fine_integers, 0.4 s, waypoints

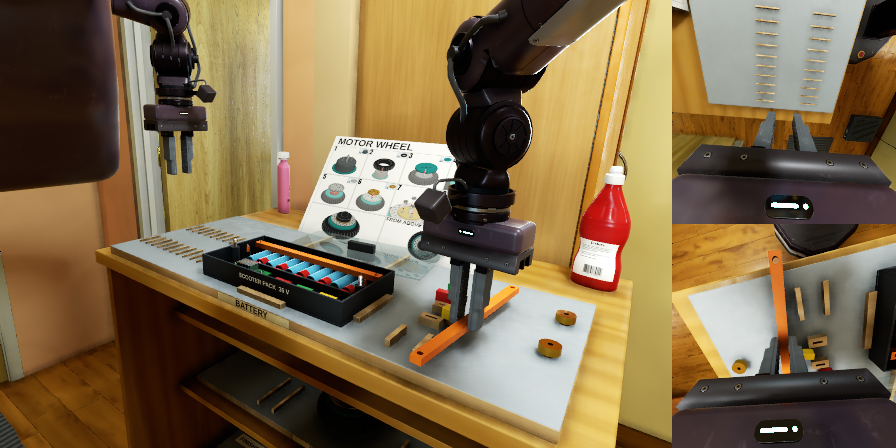R 430 -274 52, 1 -1 -100, 13 99 -1, 12. L 472 342 156, -1 0 -100, -100 -1 1, 23. Base. Camera -25 -410 280, 78 57 -26, 59 -80 3
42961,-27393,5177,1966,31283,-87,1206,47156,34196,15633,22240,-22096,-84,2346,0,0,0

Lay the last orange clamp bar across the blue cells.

43100,-22851,11165,5513,30855,-54,6,47073,34212,15698,22249,-22104,-84,2346,18,-4,-2
